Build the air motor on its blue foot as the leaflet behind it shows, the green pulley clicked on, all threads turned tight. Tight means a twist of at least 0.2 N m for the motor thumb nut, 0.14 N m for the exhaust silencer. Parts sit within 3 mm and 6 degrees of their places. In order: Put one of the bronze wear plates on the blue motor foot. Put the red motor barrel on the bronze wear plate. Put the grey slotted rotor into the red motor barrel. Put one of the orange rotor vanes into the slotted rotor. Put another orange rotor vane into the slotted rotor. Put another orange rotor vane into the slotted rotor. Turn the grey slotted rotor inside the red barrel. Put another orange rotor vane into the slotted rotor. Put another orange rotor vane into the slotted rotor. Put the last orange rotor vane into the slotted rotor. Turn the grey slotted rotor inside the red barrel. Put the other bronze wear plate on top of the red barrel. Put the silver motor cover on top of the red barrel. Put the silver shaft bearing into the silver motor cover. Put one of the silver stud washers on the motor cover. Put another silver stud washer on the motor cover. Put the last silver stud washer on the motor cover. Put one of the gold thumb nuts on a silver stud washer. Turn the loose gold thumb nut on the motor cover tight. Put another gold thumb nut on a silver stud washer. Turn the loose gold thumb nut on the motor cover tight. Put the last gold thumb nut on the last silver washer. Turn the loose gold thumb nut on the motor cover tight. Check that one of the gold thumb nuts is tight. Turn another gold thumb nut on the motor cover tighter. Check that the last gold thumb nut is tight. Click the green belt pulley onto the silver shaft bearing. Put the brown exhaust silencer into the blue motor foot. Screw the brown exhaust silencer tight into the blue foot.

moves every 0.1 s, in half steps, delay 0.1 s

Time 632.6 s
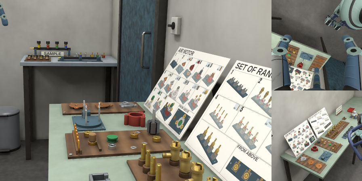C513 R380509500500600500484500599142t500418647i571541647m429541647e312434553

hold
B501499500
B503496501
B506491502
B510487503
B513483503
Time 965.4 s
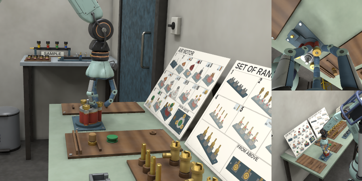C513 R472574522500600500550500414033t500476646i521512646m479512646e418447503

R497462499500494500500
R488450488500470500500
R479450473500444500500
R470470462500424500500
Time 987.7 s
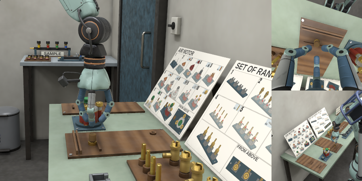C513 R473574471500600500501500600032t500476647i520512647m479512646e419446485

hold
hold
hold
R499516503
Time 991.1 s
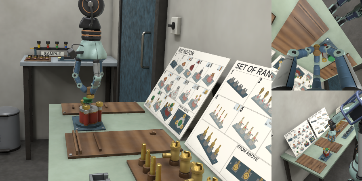C513 R467555497500600499444501583016t500484646i515508646m487508646e401438492

R476502606501426502500
R477510608503428501500
R479520604503434501500
R479534600503442501500
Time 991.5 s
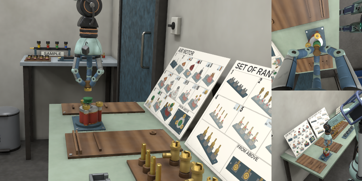C513 R462556520500600499409501542016t500484646i515508646m487508646e399438497

R480550594503448501500
R485568570501462502500
R490576548500476500500
R494566525502488499500
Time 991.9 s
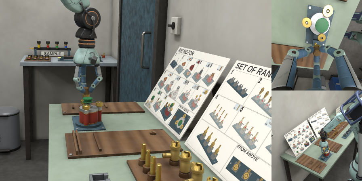C513 R458568537500600498400500508016t500484646i515508646m487508646e407442505

R498548508
R500526500
Rt500509496i487493493m513493493
Rt500507497i489494494m510494495
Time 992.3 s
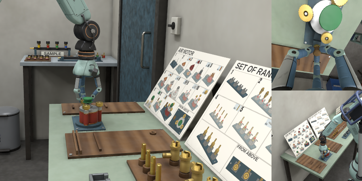C513 R458576540500600499400500505016t500484646i515508646m487508646e413446510

hold
hold
R500502500
R503506501
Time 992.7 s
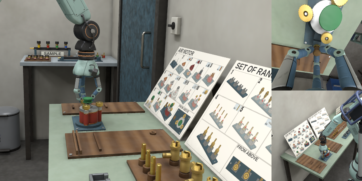C513 R458576540500600499400500505017t500483646i515508646m486507646e413446510

R503508501
R502508499
R500506500
R500506500
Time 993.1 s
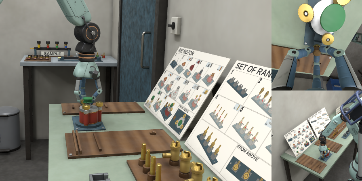C513 R458578539500600499400500505017t500483646i515508646m486507646e414447511

R500506500
R500504500500504500500
R500502500500534500500t500509496i488494494m511494494
R500502500500566500500t500510496i487493493m513493493
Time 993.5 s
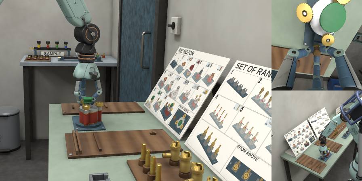C513 R458579539500600499400500509017t500483646i515508646m487507646e415447511

R500504500500580500500t500511495i485492492m514492492
R500504500500584500500t500512494i484492491m515492491
R500502500501586502500m515492492
R500502500501580502500
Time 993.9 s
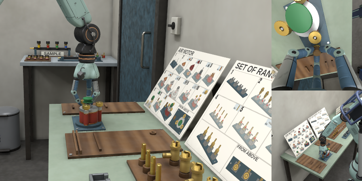C513 R458579540500600500422500563016t500483646i515508646m487507646e415447511

R500502500500550500500
hold
hold
hold
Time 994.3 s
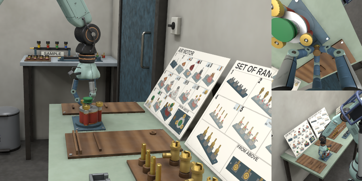C513 R459579539500600500445500583018t500483646i516508646m487508646e415447511

Rt500506497i492496496m507495496
Rt500499500i499500500m501500500
Rt500498500i502501500m498501500
Rt500496500i503502500m497502500
Rt500495500i504503500m494503500
R500502500t500495500i504503500m494504500
Ri502502500
Rm498501501
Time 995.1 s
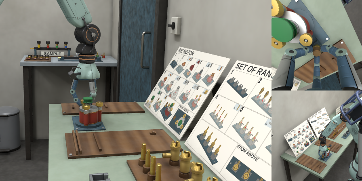C513 R459579539500600500445500583028t500477646i520511646m482511646e415447511

R500494500500482500500
R499484498500448500500t500500501
R499478498500426500500
R500480500500420500500
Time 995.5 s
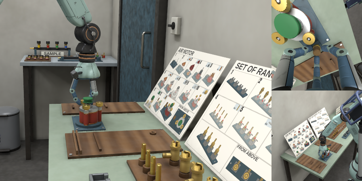C513 R458578539500600500430500572032t500476646i520512646m479512647e414447510

R498484501500418500500
R500484500500416500500
R500488500500434500500
R500496500500470500500
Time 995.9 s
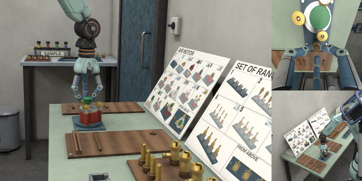C513 R458574539500600500402500517032t500476647i520512646m479512647e412445509

R500500500
hold
hold
Rt500513500i491495501m511494500
hold
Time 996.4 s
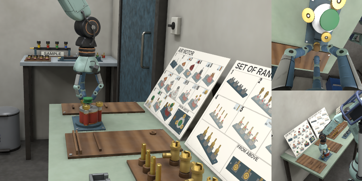C513 R458573539500600500400500504032t500476647i520512646m479512647e411445509

Rt500507499i490494500m507496499
Rt500504499i494497499m505497499
Rt500506497i494497496m507496496
Rt500502500i499499500m502499500
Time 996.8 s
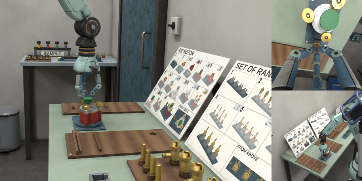C513 R458573539500600500400500504009t500487646i511506647m489507647e411445509

Rt500504498i492496496m506496496
Rt500498501i502501501m498501501
R500500500500486500500t500504498i495497497m505497497
R500502500500462500500t500498501i502501501m497502501
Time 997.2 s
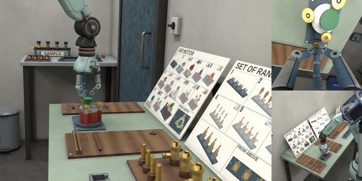C513 R458573539500600500400500503002t500491645i508504645m492504645e411445509

R500504500500446500500t500502499i496498498m503498498
R500504500500440500500t500501500i498499500m501500500
R500506500500454500500t500505498i493496497m506497497
R500512500500478500500t500504498i494497497
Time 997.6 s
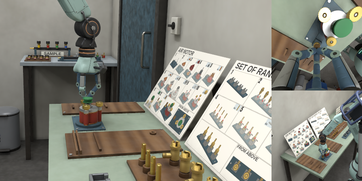C513 R458574539500600500406500465001t500491645i507504645m493504645e412445509

R500512500500520500500t500498501i503502501m498501502
R500508500502570499500
R500508500500602500500i504503502
R500508500500612500500i504503503m497502503
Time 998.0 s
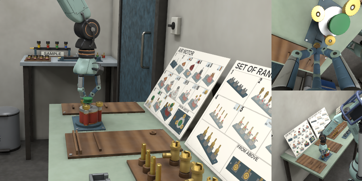C513 R458575539500600500400500492001t500490646i507503644m494504645e412445509

R500508500500614500500m496502503
R500508500500616500500t500499501i504504504m495502503
R500508500500616500500
R500508500500614500500i505505504m494503503
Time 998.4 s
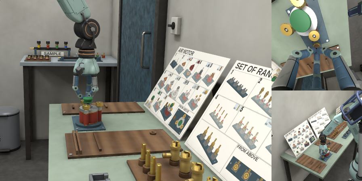C513 R458575539501600500428500570001t500489647i507503645m494504645e412445509

R500508500500614500500i506506504m494503504
R500508500500616500500m493503504
R500508500500616500500i507507505
R501510502501614502500m492503504
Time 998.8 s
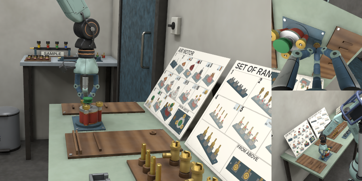C513 R458575539501600500504500600002t500489647i507503645m493505645e412445509

R501510502501616502500
R501510502500614500500i508508505
R501510502498614501500m491503505
R500510500500612500500i509509505
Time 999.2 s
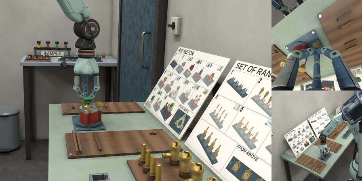C513 R458575539501600500578500563002t500489647i507503646m493505646e412445509

R502510499500614500500m491503505
R502510499500616500500i509509505m490504505
R502510499500616500500i509508504m489503504
R502510499501614502500
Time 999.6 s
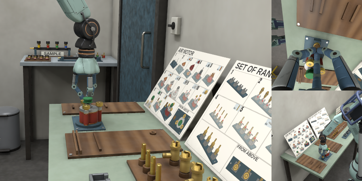C513 R458575539500600499599499484003t500489647i508504646m493505646e412445509

R502512499501614502500i509508504
R499510498498614501500i502501501m489503504
R498510501500614500500i495495498m488504506
R498510501500614500500t500501499i494494497
